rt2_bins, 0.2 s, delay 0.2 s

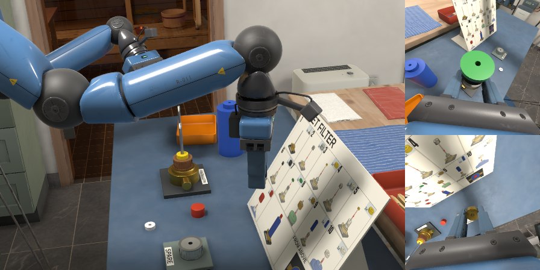R 653 -260 237, 0 0 -100, -25 -97 0, 27. L 490 209 220, 48 -63 -61, -80 -60 0, 45. Base. Camera 527 -1035 695, 4 90 -43, 100 -7 -5

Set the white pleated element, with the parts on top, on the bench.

0 128 128 128 128 128 128 202 122 139 115 128 128 127 149 128 128 128
